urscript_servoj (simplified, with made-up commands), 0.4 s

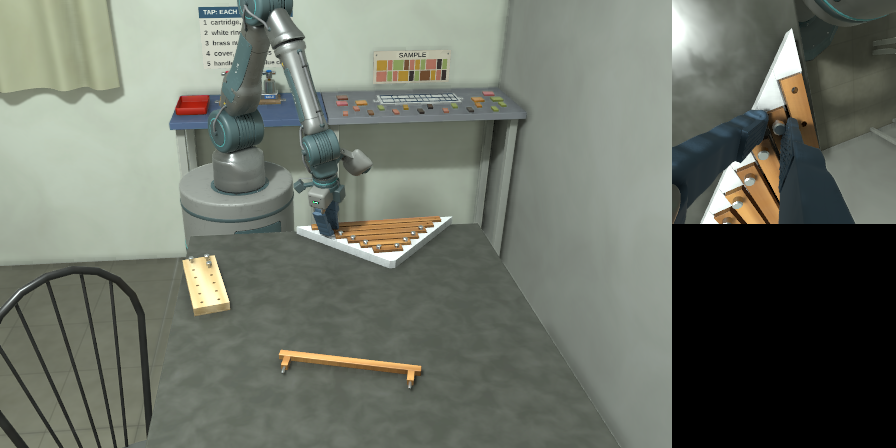R joints -11 20 132 22 36 -42, 378 123 790, -14 19 -97, -55 80 24, 19. Torso joints 51. Base. Camera 1701 -595 1584, -78 43 -46, 48 88 0
servoj([-0.1938, 0.3535, 2.2984, 0.3787, 0.6274, -0.7340])
rq_move(200)
set_torso([0.051])
set_base([0.000, 0.000, 0.0000])

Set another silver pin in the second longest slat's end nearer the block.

servoj([-0.2086, 0.3006, 2.3020, 0.3287, 0.6479, -0.6700])
